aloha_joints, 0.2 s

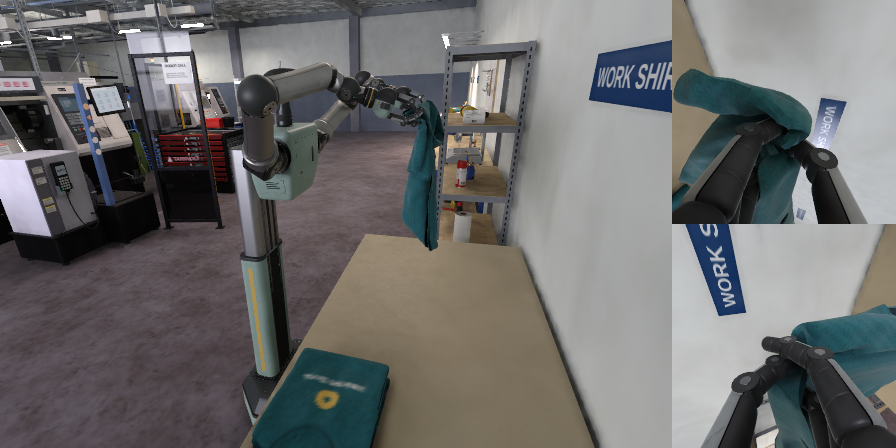R joints 149 48 -103 125 -63 -15 -23, 579 -129 726, 91 24 -34, -32 -9 -94, 0, tips 0 9 140, 23 -14 139, 0 20 152, -23 -12 140. L joints 153 65 -107 127 -61 -9 -38, 573 230 724, 91 -24 -34, 33 -8 94, 0, tips 0 -6 141, 23 14 139, 0 -18 152, -23 12 140. Torso joints 873. Base. Camera 686 -1312 822, -29 88 -36, 95 30 -3
[2.666, 1.130, -1.872, 2.209, -1.059, -0.154, -0.660, 0.00, 0.000, -0.006, 0.141, 0.023, 0.014, 0.139, 0.000, -0.018, 0.152, -0.023, 0.012, 0.140, 2.593, 0.837, -1.795, 2.190, -1.095, -0.254, -0.401, 0.00, 0.000, 0.009, 0.140, 0.023, -0.014, 0.139, 0.000, 0.020, 0.152, -0.023, -0.012, 0.140, 0.873, 0.000, 0.000, 0.000]

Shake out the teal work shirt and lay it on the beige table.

[2.666, 1.111, -1.871, 2.196, -1.064, -0.160, -0.681, 0.00, 0.000, -0.025, 0.126, 0.023, 0.015, 0.138, 0.000, 0.018, 0.136, -0.023, 0.014, 0.138, 2.578, 0.849, -1.795, 2.198, -1.083, -0.262, -0.386, 0.00, 0.000, 0.025, 0.126, 0.023, -0.013, 0.139, 0.000, -0.017, 0.136, -0.023, -0.014, 0.139, 0.873, 0.000, 0.000, 0.000]
